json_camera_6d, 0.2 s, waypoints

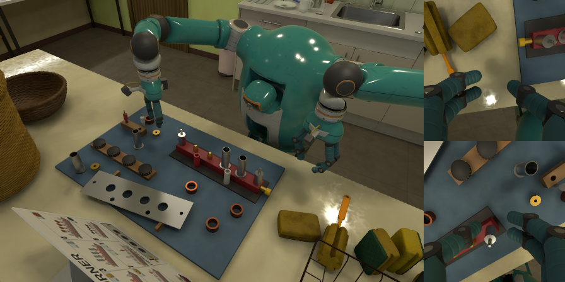R -174 -71 836, -2 73 68, -39 -63 67, 31, tips 0 -25 145, 12 24 147, -12 24 146. L 254 50 686, -3 74 67, -69 -50 53, 32, tips 0 25 145, 12 -24 147, -12 -24 147. Base. Camera 683, 2 -74 -67
{"right": {"position": [-0.174, -0.071, 0.836], "rotation": [-0.919, 0.257, -0.299, -0.394, -0.632, 0.667], "gripper": 0.031, "thumb": [0.000, -0.025, 0.145], "index": [0.012, 0.024, 0.147], "middle": [-0.012, 0.024, 0.146]}, "left": {"position": [0.254, 0.050, 0.686], "rotation": [-0.726, 0.446, -0.523, -0.687, -0.502, 0.526], "gripper": 0.032, "thumb": [0.000, 0.025, 0.145], "index": [0.012, -0.024, 0.147], "middle": [-0.012, -0.024, 0.147]}, "base": [0.000, 0.000, 0.000]}

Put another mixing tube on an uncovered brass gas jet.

{"right": {"position": [-0.219, -0.070, 0.859], "rotation": [-0.919, 0.254, -0.303, -0.395, -0.631, 0.668], "gripper": 0.031, "thumb": [0.000, -0.024, 0.145], "index": [0.012, 0.024, 0.147], "middle": [-0.012, 0.023, 0.146]}, "left": {"position": [0.254, 0.050, 0.686], "rotation": [-0.726, 0.447, -0.522, -0.687, -0.501, 0.526], "gripper": 0.032, "thumb": [0.000, 0.025, 0.145], "index": [0.012, -0.024, 0.147], "middle": [-0.012, -0.024, 0.147]}, "base": [0.000, 0.000, 0.000]}
